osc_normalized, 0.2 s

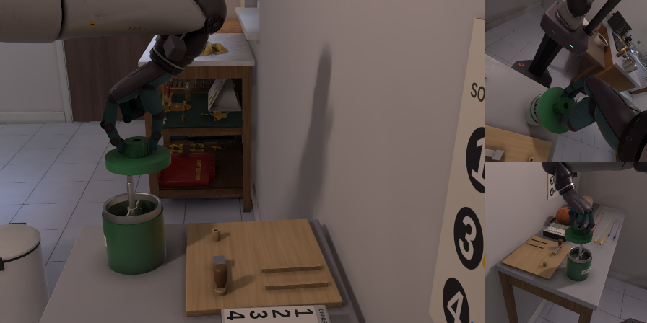R 511 69 219, 1 0 -100, -99 16 -1, 33, tips 15 22 124, 24 70 125, 6 71 125, -10 42 56, -22 42 51. Camera 573 -767 515, 12 92 -37, 99 -13 0

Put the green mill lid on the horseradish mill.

[-0.040, -0.003, -0.113, 0.002, -0.001, 0.132, 0.61, 0.000, 0.000, 0.000, 0.000, 0.000, 0.000, 0.000, 0.000, 0.000, 0.000, 0.000, 0.000, 0.000, 0.000, 0.000]
